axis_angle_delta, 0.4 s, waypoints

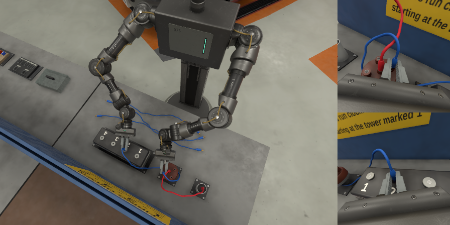R 670 -204 116, 88 22 -43, 24 -97 0, 13. L 713 67 122, 87 22 -44, 24 -97 0, 13. Base. Camera 799 177 1191, -37 -18 -91, -36 93 -4

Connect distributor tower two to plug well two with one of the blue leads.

right position: -0.1 0.0 0.0; gripper: 2.8
left position: 0.0 0.0 0.0; gripper: 2.8
base: 0.0 0.0 0.0
